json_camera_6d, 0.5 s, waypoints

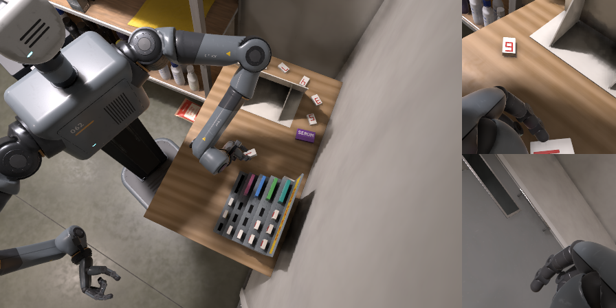R -396 443 938, 93 34 11, -26 86 -43, 23, tips 16 19 123, 26 74 125, 6 44 75, -13 40 67. L 59 2 1110, 74 26 61, 39 58 -72, 12, tips 16 -27 123, 25 -66 124, 6 -45 64, -13 -42 57. Base. Camera 1145, 0 -31 -95
{"right": {"position": [-0.396, 0.443, 0.938], "rotation": [0.244, -0.371, -0.896, -0.262, 0.864, -0.429], "gripper": 0.023, "thumb": [0.016, 0.019, 0.123], "index": [0.026, 0.074, 0.125], "middle": [0.006, 0.044, 0.075], "ring": [-0.013, 0.040, 0.067]}, "left": {"position": [0.059, 0.002, 1.110], "rotation": [0.544, -0.774, -0.325, 0.389, 0.576, -0.719], "gripper": 0.012, "thumb": [0.016, -0.027, 0.123], "index": [0.025, -0.066, 0.124], "middle": [0.006, -0.045, 0.064], "ring": [-0.013, -0.042, 0.057]}, "base": [0.000, 0.000, 0.000]}

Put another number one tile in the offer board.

{"right": {"position": [-0.396, 0.443, 0.938], "rotation": [0.244, -0.371, -0.896, -0.262, 0.864, -0.429], "gripper": 0.024, "thumb": [0.016, 0.019, 0.123], "index": [0.025, 0.074, 0.125], "middle": [0.006, 0.044, 0.074], "ring": [-0.013, 0.040, 0.067]}, "left": {"position": [0.042, 0.032, 1.075], "rotation": [0.119, -0.992, -0.038, 0.364, 0.079, -0.928], "gripper": 0.000, "thumb": [0.021, -0.043, 0.119], "index": [0.024, -0.051, 0.119], "middle": [0.006, -0.045, 0.064], "ring": [-0.013, -0.043, 0.056]}, "base": [0.000, 0.000, 0.000]}
